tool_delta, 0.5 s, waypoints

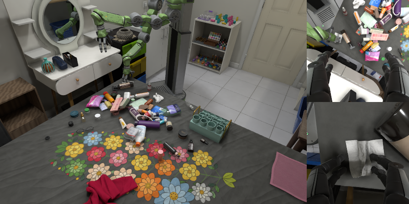R -238 1147 1824, 0 100 0, -47 0 -88, 58, tips 18 -38 147, 18 36 146, -18 42 146, -18 -38 146. L -368 681 1590, 18 98 -3, -14 0 -99, 126, tips 18 74 147, 18 -74 147, -18 -74 147, -18 74 147. Base. Camera 1163, 2 62 79, 100 -3 0

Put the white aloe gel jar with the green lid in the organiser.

R500501466500500500498t500503500i500500500m500494501r500502501 L500500500 B500500500
